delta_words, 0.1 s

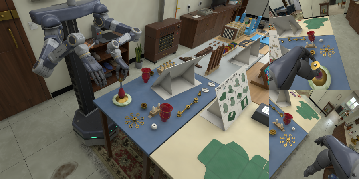R -208 566 798, 0 100 -1, 75 -1 -66, 96, tips 15 -12 123, 21 106 124, 4 106 125, -13 107 122, -28 104 102. L -100 706 1008, -20 89 -40, -91 -1 42, 16, tips 15 -24 124, 15 -66 125, 6 -45 63, -10 -42 56, -22 -42 51. Base. Camera 917, 0 63 78, 100 0 0

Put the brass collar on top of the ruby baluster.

R right 0t500500500i500500500r500500500 L left 1 down 12 close 15t501487497i502513497m500500500r500500501l500500500 B500500500
